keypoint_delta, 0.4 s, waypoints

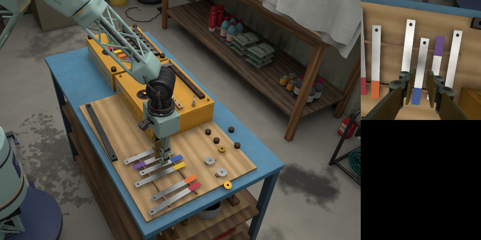R -39 1003 878, 0 100 0, -51 -1 86, 27. Base. Camera 1072, 2 68 73, 100 -3 0

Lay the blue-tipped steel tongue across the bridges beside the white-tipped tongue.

R501529498500500500501500501 B500500500
